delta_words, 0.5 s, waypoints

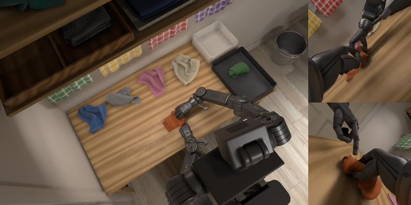R 20 1462 472, -45 84 -30, -69 -55 -47, 15, tips 14 24 104, 18 51 106, 3 51 105, -11 48 103, -23 46 92. L 51 1450 390, -12 93 35, 30 37 -88, 0, tips 28 -65 79, 25 -93 102, 5 -34 54, -8 -32 49, -19 -32 46. Base. Camera 2288, -9 93 36, 100 10 0

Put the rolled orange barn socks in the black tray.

R left 1 up 6 near 1 tipaway 3 ccw 1 tipright 4 close 14t500517495i499489497m500496499r501496499l500500500 L right 5 up 6 near 15t500500500i500501500m500500500r500500500l500500500 B500500500
